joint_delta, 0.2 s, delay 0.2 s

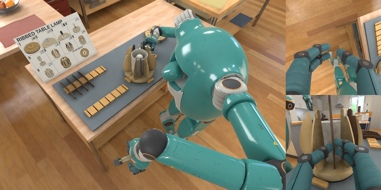R joints -36 26 36 108 138 -83 -8, 179 -377 131, 64 77 1, 77 -64 -1, 0, tips 0 -8 145, 12 8 147, -12 8 146. L joints 96 100 -74 114 111 -75 132, 428 338 294, 21 -20 -96, 10 -97 22, 13, tips 0 16 146, 12 -15 147, -12 -14 147. Torso joints 474. Base. Camera 458 537 953, -17 -56 -81, -97 26 2

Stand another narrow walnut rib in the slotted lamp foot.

R503498496492496497495501t500512494i500491496m500491496 Lt500500500i500500500m500500500
